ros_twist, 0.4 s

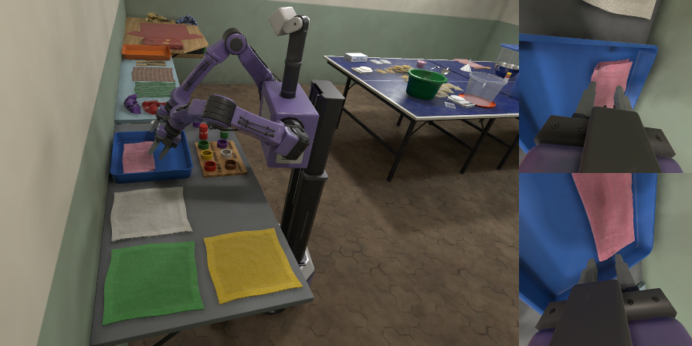R 596 -182 874, 53 5 -85, 84 8 53, 35. L 577 17 874, 53 6 -85, 84 8 53, 35. Base. Camera 382 1221 1632, -17 -81 -57, -98 13 11

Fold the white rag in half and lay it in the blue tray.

right_twist: {linear: {x: -0.011, y: 0.049, z: 0.045}, angular: {x: -0.01, y: 0.50, z: -0.24}}
right_gripper: {position: 0.040}
left_twist: {linear: {x: 0.039, y: 0.048, z: 0.044}, angular: {x: -0.02, y: 0.50, z: -0.25}}
left_gripper: {position: 0.040}
cmd_vel: {linear: {x: 0.000, y: 0.000}, angular: {z: 0.000}}
